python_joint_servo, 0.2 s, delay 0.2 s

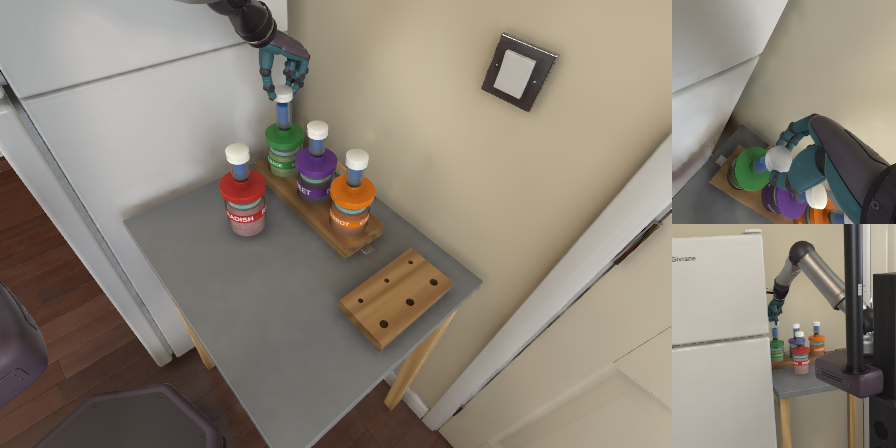R joints -24 44 -38 75 35 33 -12, 716 8 238, 0 0 -100, 99 -16 0, 34, tips 15 19 125, 24 68 125, 6 69 125, -10 42 56, -22 42 51. Torso joints 702. Camera 171 -468 630, 58 34 -74, 57 -82 7
arm.servo_j([-0.420, 0.772, -0.672, 1.317, 0.617, 0.572, -0.203])
arm.gripper.move(0.034)
arm.move_thumb(0.015, 0.019, 0.125)
arm.move_index(0.024, 0.068, 0.125)
arm.move_middle(0.006, 0.069, 0.125)
arm.move_ring(-0.010, 0.042, 0.056)
arm.move_little(-0.022, 0.042, 0.051)
torso.move(0.702)

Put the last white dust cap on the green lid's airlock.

arm.servo_j([-0.411, 0.797, -0.659, 1.310, 0.622, 0.563, -0.203])
arm.gripper.move(0.020)
arm.move_thumb(0.016, 0.035, 0.122)
arm.move_index(0.023, 0.060, 0.123)
arm.move_middle(0.006, 0.061, 0.122)
arm.move_ring(-0.011, 0.042, 0.056)
